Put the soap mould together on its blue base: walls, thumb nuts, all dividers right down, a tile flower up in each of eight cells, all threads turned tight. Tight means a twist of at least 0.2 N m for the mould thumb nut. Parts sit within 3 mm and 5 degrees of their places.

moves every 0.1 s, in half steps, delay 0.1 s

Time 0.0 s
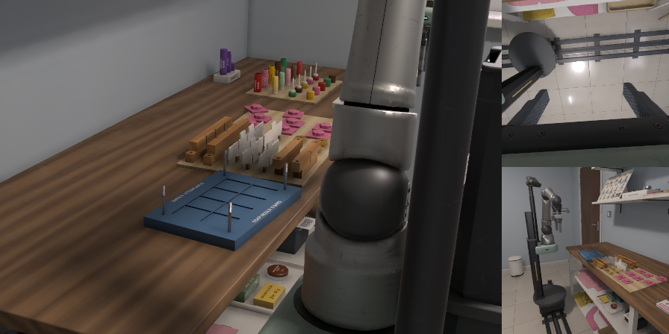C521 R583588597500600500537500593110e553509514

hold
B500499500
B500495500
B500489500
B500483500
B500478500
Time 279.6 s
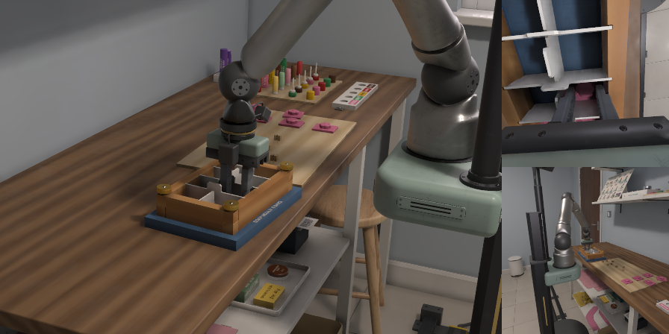C521 R500647596500600500589500454030e565522606

R513408537500498500500
R526432571
R536464596
R541488604501498499512
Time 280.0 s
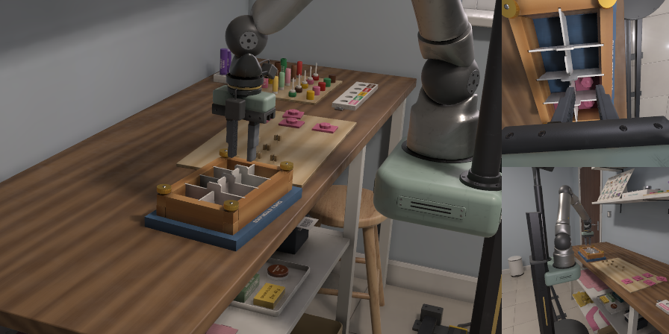C521 R504629607499600500589500455030e575513618

R542498609501496499500
R541500610
R541500610500498500500
R542500609500498500500
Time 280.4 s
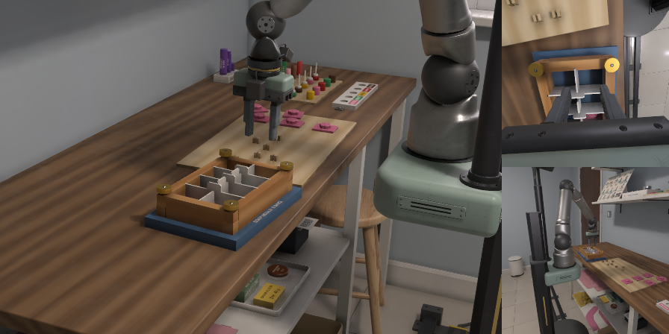C521 R514628631500600500590500457042e581508631

R544500610501498499500
R541500610501496499500
R541500610
R542498609500498500500
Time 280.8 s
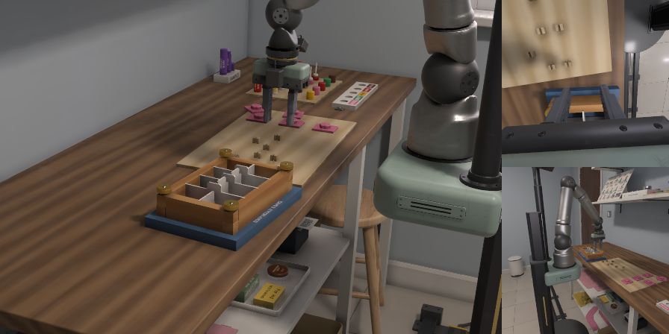C521 R523628656500600500591500459042e586506640

R541500607500498500500
R541500610501498499500
R542500609501498499500
R542500609501496499500e480506516
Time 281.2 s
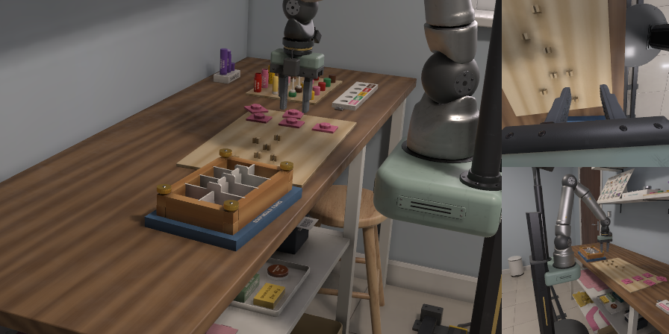C521 R533628680500600500592500461042e586505646

R541500610
R541500610500498500500
R542500611501498501500
R541500610503496500500
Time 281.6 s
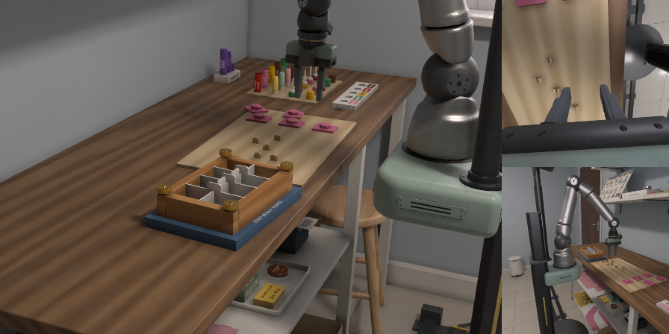C521 R542628705500600499593500462042e579508652

R541504607
R541512607500498500500
R538532599500498500500
R532550583
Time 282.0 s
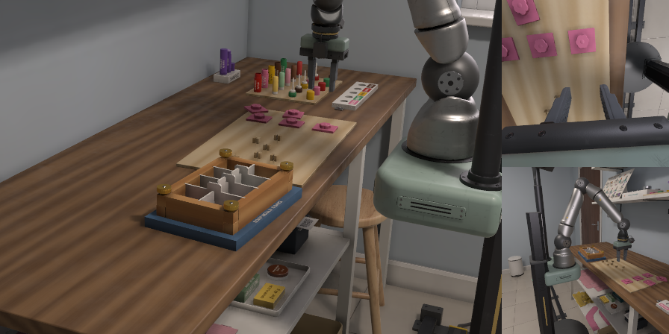C521 R552630729500600500593500464042e569513665

R517564550501498499500
R507566519
R501552504
R500534500
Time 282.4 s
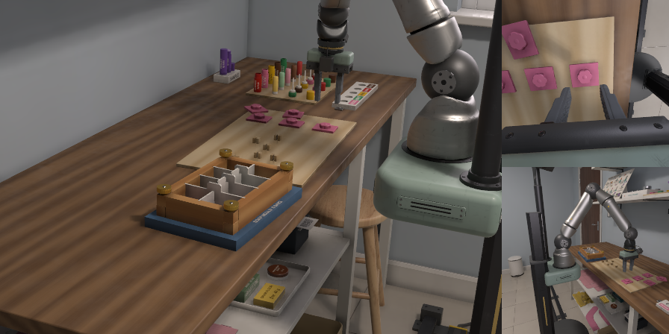C521 R555644738501600500594499466042e562521676

R499518499
hold
hold
hold
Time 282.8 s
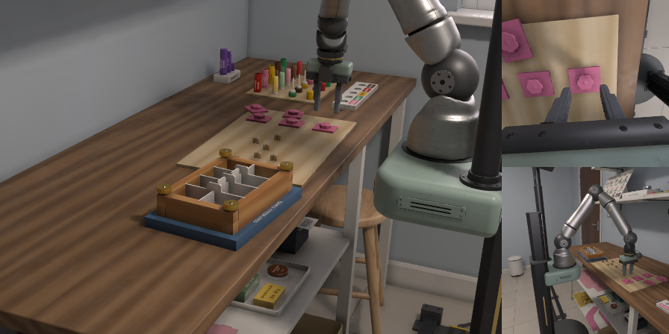C521 R555647738501600500594499465042e561522677

R500524500
R500546500
R500546500
R501532499
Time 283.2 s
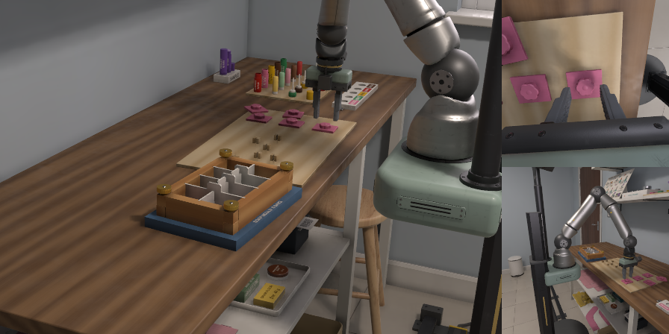C521 R555655738501600500594499466042e559525681

R500518500
R499508501
hold
hold
